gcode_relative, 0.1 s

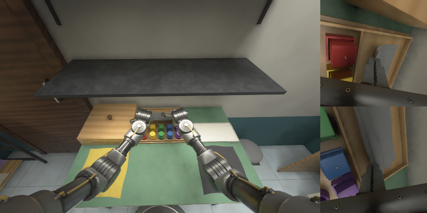R 663 -101 832, 53 2 -85, 85 2 53, 2. L 658 88 831, 53 1 -85, 85 1 53, 2. Base. Head 0 46. Camera 131 0 1514, 70 0 -72, 0 -100 0

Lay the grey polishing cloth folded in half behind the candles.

T1 G91 G1 X-0.4 Y0.1 Z-0.1 A0.0 B0.0 C0.0 S4.6
T2 G91 G1 X-0.2 Y0.1 Z-0.7 A0.0 B0.0 C0.0 S3.8
